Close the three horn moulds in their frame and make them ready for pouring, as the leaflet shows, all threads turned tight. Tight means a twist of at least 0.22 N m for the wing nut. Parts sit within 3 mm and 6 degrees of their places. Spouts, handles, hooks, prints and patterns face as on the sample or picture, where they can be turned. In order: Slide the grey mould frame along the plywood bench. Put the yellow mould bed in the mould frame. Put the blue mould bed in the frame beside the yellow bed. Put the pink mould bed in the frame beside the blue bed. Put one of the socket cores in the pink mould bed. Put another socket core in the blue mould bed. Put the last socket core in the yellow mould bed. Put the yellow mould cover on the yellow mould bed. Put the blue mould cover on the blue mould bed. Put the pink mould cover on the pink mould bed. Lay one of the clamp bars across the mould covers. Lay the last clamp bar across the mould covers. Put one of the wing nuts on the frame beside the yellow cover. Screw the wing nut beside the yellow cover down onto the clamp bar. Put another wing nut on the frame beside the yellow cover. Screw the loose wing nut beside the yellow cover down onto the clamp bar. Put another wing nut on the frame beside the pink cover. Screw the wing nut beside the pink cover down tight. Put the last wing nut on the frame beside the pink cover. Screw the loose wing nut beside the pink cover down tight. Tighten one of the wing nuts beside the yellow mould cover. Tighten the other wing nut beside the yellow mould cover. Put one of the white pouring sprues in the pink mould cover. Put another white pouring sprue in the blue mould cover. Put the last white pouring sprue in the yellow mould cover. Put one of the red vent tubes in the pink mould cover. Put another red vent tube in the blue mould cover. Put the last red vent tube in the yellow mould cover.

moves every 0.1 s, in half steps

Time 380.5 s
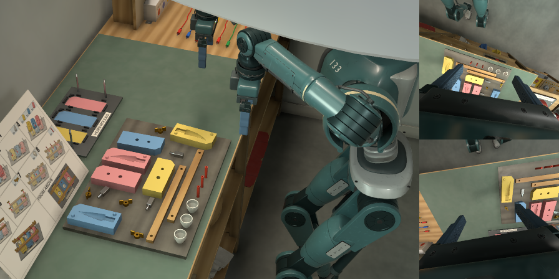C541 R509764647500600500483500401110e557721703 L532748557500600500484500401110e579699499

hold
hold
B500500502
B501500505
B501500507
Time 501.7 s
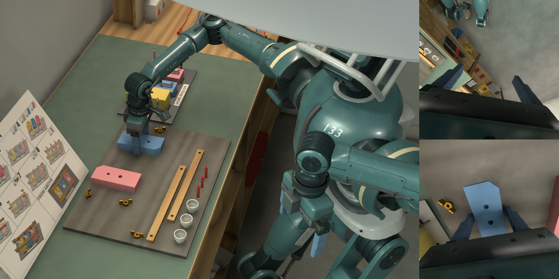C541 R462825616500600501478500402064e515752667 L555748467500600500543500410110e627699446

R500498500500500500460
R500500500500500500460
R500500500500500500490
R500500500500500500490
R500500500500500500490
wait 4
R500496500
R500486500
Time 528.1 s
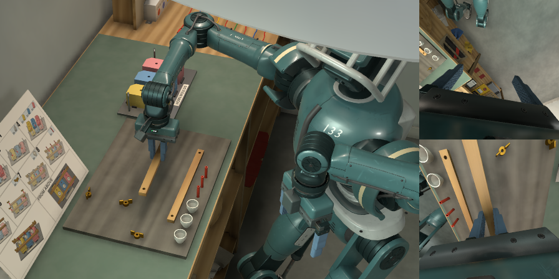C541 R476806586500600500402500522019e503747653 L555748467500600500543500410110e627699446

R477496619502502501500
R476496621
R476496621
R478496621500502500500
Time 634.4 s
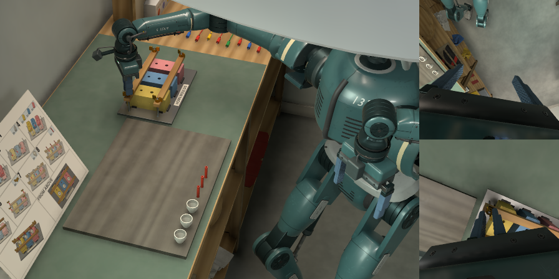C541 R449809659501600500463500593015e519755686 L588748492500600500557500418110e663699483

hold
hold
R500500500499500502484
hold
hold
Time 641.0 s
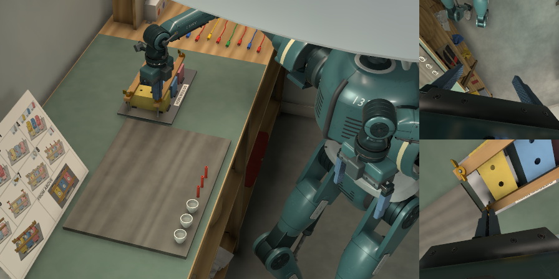C541 R472809653499600500560500580003e533745697 L588748492500600500557500418110e663699483

R500500500500580500500
R500500500500574500500
R500500500500548500500
R500500500500518500505
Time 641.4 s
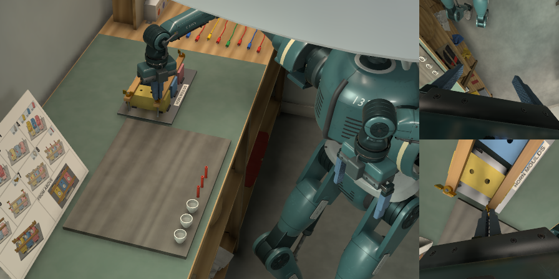C541 R472809653500600500588500548004e533745697 L588748492500600500557500418110e663699483

hold
hold
R500500500500504500511
hold
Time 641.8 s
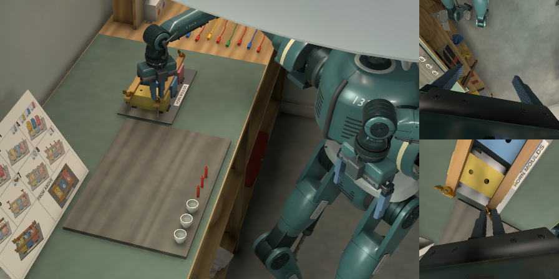C541 R472809653500600500588500547015e533745697 L588748492500600500557500418110e663699483

hold
hold
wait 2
R500494500
R501490496500498500529
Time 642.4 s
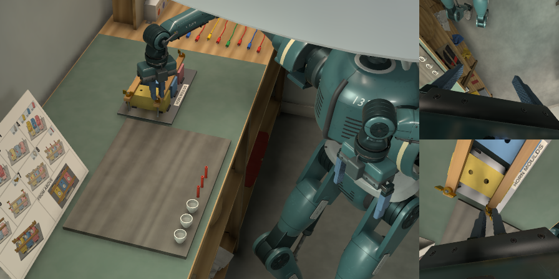C541 R472808653500600500588500547015e533745697 L588748492500600500557500418110e663699483

R506486481
R516484459
R529490427
R540498400500498500500
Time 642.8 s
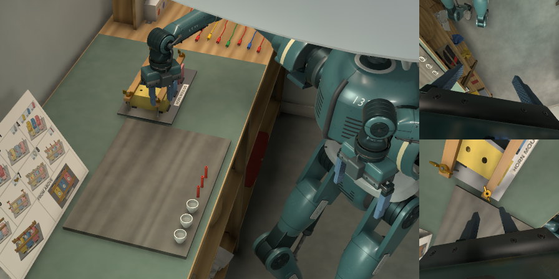C541 R477806641499600501588500548044e530747696 L588748492500600500557500418110e663699483

R546504389501496498500
R546506389499496497500
R545508386498496499500
R540508387500496500500
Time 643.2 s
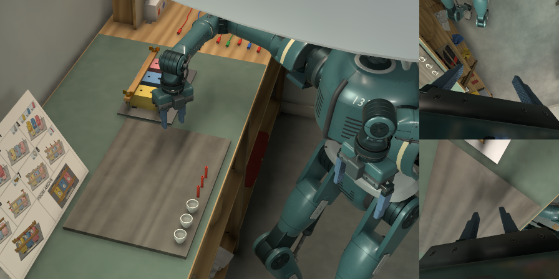C541 R487807616500600500586500550044e520756686 L588748492500600500557500418110e663699483

R537506384500496500500e441548417
R533506382500496500500e445540412
R529506383498494499500
R523508381
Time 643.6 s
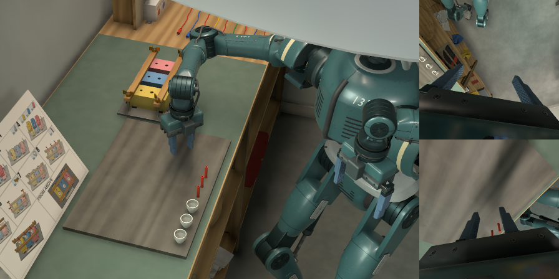C541 R493808590500600500585500553044e507766666 L588748492500600500557500418110e663699483

R519508382500496500500
R515506381500494500500
R513506380
R510508381500496500500
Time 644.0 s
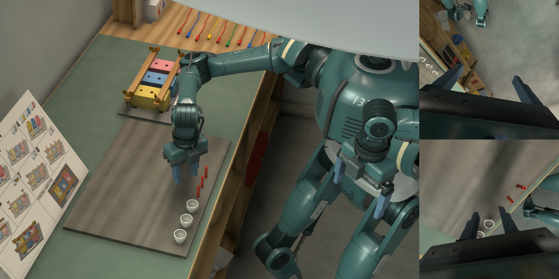C541 R497810564500600501583499556044e501771640 L588748492500600500557500418110e663699483

R509510380
R507512386497496501500
R506522413
R503528440
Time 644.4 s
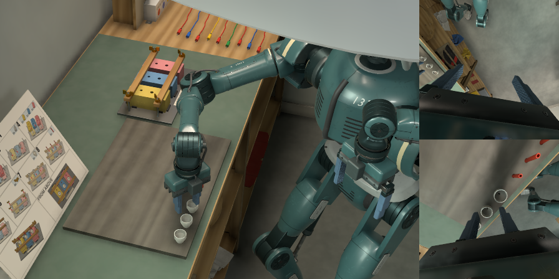C541 R498813542500600501582500558044e503772617 L588748491500600500557500418110e663699483

R499526470
R499518491
hold
R499502502
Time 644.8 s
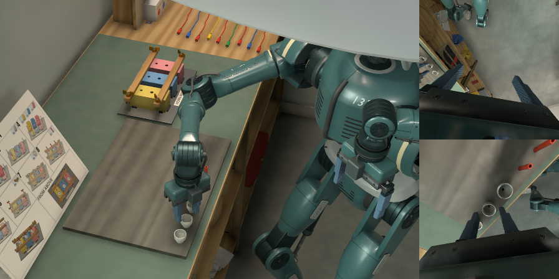C541 R498817540500600500582500558044e504773614 L588748492500600500557500418110e663699483

hold
hold
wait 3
R500508500
R497516501501500498500
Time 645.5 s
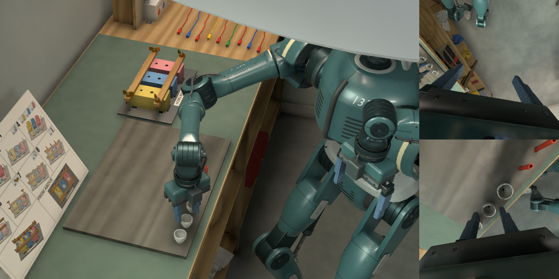C541 R498818540500600500582500558044e504774614 L588748492500600500557500418110e663699483

R497526501
R500532500
R502526501
R501514498
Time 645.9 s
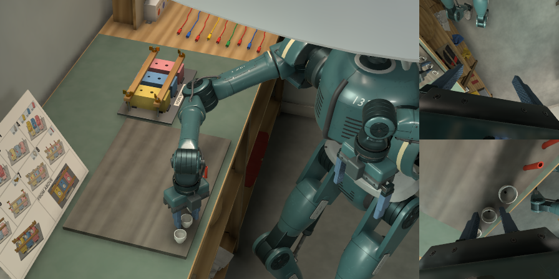C541 R498823540501600500582499558044e505776614 L588748492500600500557500418110e663699483

hold
R500502500
R499500502500498500482
hold
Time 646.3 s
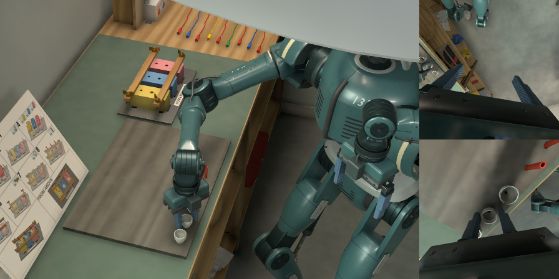C541 R498824540501600500581499558034e505776614 L588748492500600500557500418110e663699483

R500500500500500500500
hold
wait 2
R500494500
R500488500
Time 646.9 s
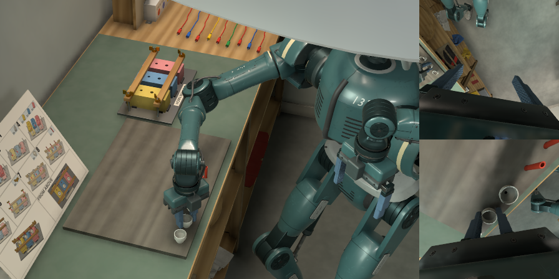C541 R498823540501600500581499558031e505776614 L588748492500600500557500418110e663699483

R500476500
R499464502
R499440510
R497422528500498500500
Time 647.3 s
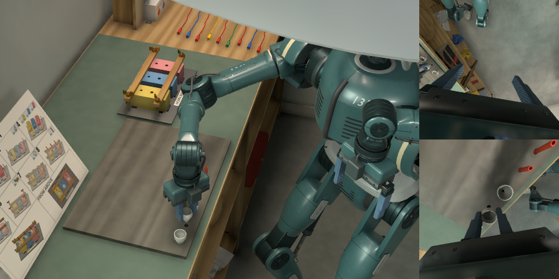C541 R498815541501600500581499558031e503773615 L588748491500600500557500418110e663699483

R491430564500496500500e475454561
R486454597500494500500e477462594
R485478613501494498500e488482610
R485494619501492498500
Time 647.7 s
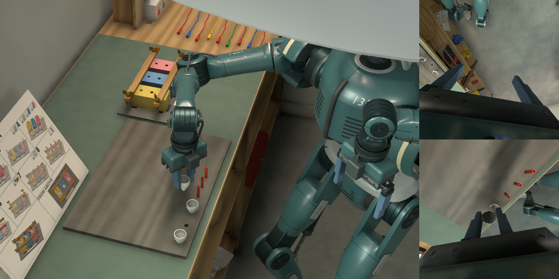C541 R495804559500600499579500561031e499766633 L588748492500600500557500418110e663699483

R484500621503490499500
R484500621503490499500
R484500621501492498500
R484500623500492500500
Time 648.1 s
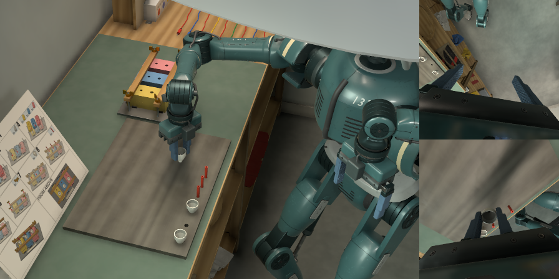C541 R492803586501600500575500567031e504763659 L588748491500600500557500418110e663699483

R484500621500490500500
R484498621502490501500
R483498619500490500500
R483498619500490500500
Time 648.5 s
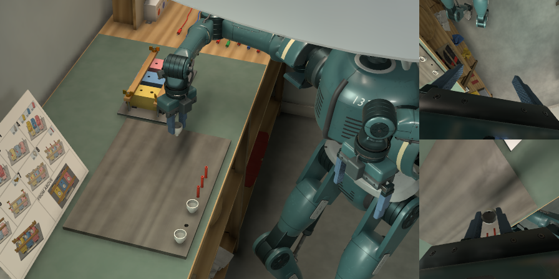C541 R488803613500600500569500572031e516756683 L588748491500600500557500418110e663699483

R483498619500490500500
R483498619502490501500
R483498621502490501500
R484498621500488500500
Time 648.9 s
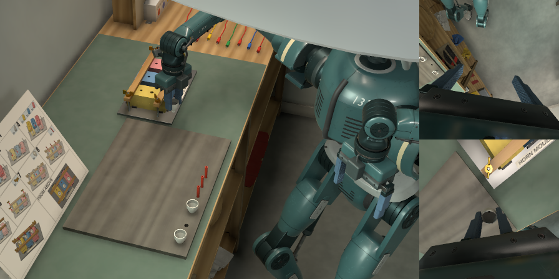C541 R485803639500600500564500577031e533745697 L588748492500600500557500418110e663699483

R485498619500490500500
R484498621502490501500
R483498619502490501500e549476518
R483500621500490500500e538482513
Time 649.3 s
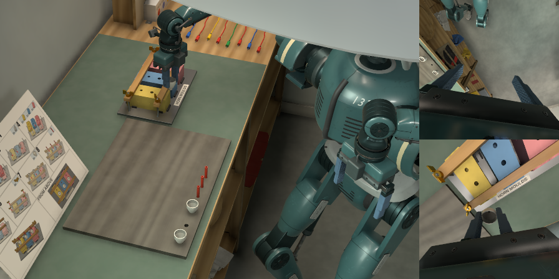C541 R482802666500600500557500582031e546737703 L588748491500600500557500418110e663699483

R483498619500492500500e530488510
R485498619502492501500e521494507
R485502619502492501500
R485506613502492501500
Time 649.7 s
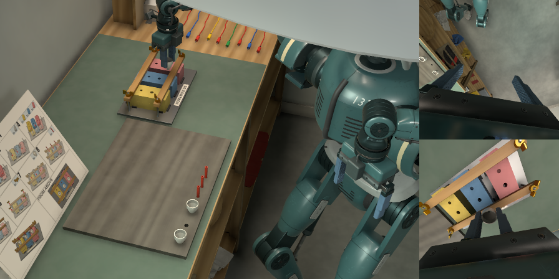C541 R478802692500600500552500585031e551735705 L588748492500600500557500418110e663699483

R490516587
R493526552
R497524522502498501500
R498518506
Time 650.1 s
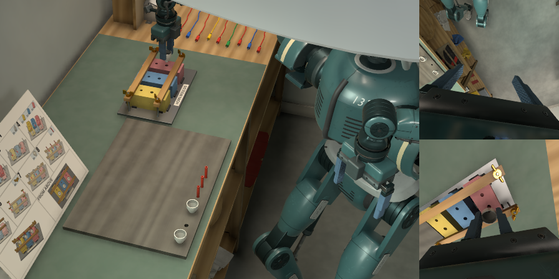C541 R476807706500600500550500586031e550736705 L588748492500600500557500418110e663699483

hold
hold
R501500498
hold
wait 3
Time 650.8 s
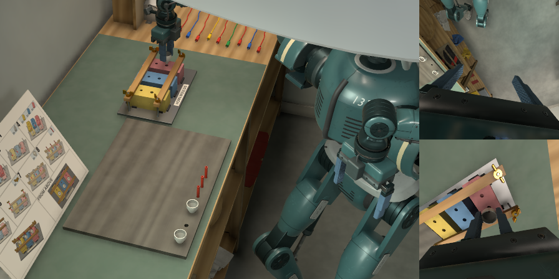C541 R476808706500600500550500587031e550736705 L588748492500600500557500418110e663699483

R500504500
R500508500
R501510498
R501508498
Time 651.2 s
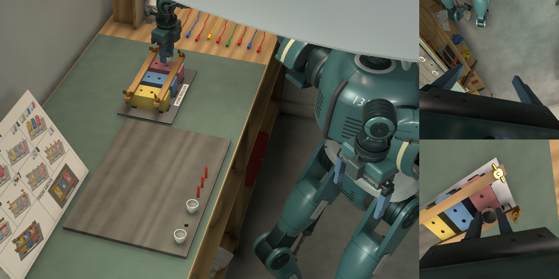C541 R477810705500600500550500587031e550736705 L588748492500600500557500418110e663699483

R500504500
R500502500
R500502500
R500502500
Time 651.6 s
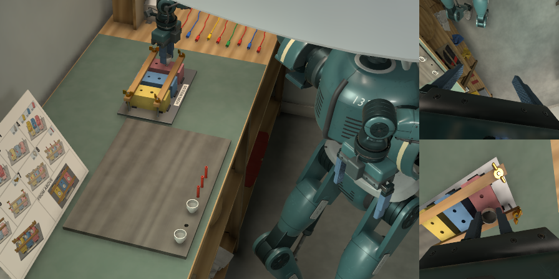C541 R477810705500600500550500587031e550736705 L588748492500600500557500418110e663699483

hold
R500502500
R500504500
R500506500
R500506500
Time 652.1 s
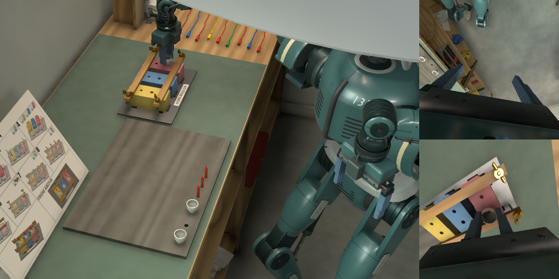C541 R476811705500600500550500587031e549736705 L588748492500600500557500418110e663699483

hold
hold
hold
R500506500
R499510502
